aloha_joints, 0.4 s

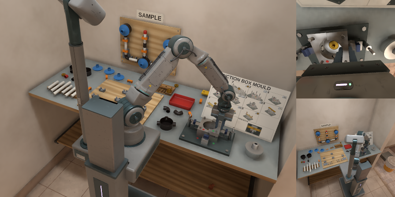R joints 31 37 -27 106 22 41 -70, 369 -395 933, -1 -2 -100, 1 -100 2, 18. Torso joints 558. Base. Camera -770 -467 1868, 74 33 -58, 43 -90 4
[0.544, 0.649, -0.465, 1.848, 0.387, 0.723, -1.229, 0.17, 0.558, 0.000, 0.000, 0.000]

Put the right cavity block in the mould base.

[0.553, 0.658, -0.459, 1.846, 0.392, 0.716, -1.236, 0.09, 0.558, 0.000, 0.000, 0.000]
